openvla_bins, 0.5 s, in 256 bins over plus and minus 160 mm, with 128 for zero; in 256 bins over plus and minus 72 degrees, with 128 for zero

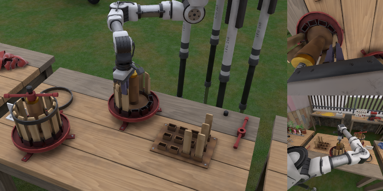R -79 -21 1362, 1 79 61, -39 56 -73, 8. Base. Camera 1016, -1 -78 -62

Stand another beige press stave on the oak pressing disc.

128 128 128 128 128 128 65 128 128 128
